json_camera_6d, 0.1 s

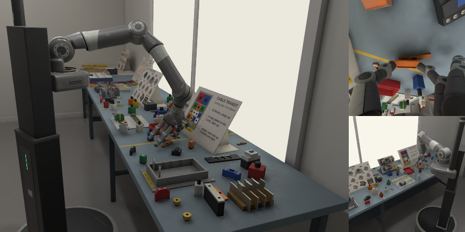R -27 114 1588, -24 84 49, -73 18 -67, 54, tips 0 -40 176, 30 116 164, 0 37 178, -30 117 164. Base. Camera 608, 3 -96 -29
{"arm": {"position": [-0.027, 0.114, 1.588], "rotation": [0.645, 0.516, -0.564, -0.725, 0.179, -0.665], "gripper": 0.054, "thumb": [0.000, -0.040, 0.176], "index": [0.030, 0.116, 0.164], "middle": [0.000, 0.037, 0.178], "ring": [-0.030, 0.117, 0.164]}, "base": [0.000, 0.000, 0.000]}

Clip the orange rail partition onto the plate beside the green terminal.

{"arm": {"position": [-0.018, 0.105, 1.579], "rotation": [0.659, 0.252, -0.709, -0.750, 0.155, -0.643], "gripper": 0.039, "thumb": [0.000, -0.036, 0.175], "index": [0.030, 0.117, 0.163], "middle": [0.000, 0.032, 0.177], "ring": [-0.030, 0.117, 0.164]}, "base": [0.000, 0.000, 0.000]}
